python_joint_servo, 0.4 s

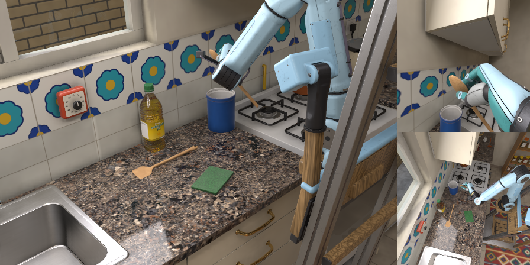R joints -12 7 13 138 74 -78 0, 711 -57 379, 79 -31 -53, 13 -76 64, 0, tips 17 37 124, 23 53 126, 4 51 125, -12 52 122, -27 49 110. Torso joints 727. Camera -434 1013 915, 68 -57 -47, -66 -75 -4
arm.servo_j([-0.217, 0.123, 0.232, 2.405, 1.289, -1.368, -0.002])
arm.gripper.move(0.000)
arm.move_thumb(0.017, 0.037, 0.124)
arm.move_index(0.023, 0.053, 0.126)
arm.move_middle(0.004, 0.051, 0.125)
arm.move_ring(-0.012, 0.052, 0.122)
arm.move_little(-0.027, 0.049, 0.110)
torso.move(0.727)

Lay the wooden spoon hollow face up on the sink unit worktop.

arm.servo_j([-0.381, 0.292, 0.322, 2.467, 1.310, -1.570, -0.133])
arm.move_thumb(0.016, 0.064, 0.112)
arm.move_index(0.020, 0.037, 0.119)
arm.move_middle(0.004, 0.047, 0.122)
arm.move_ring(-0.012, 0.048, 0.120)
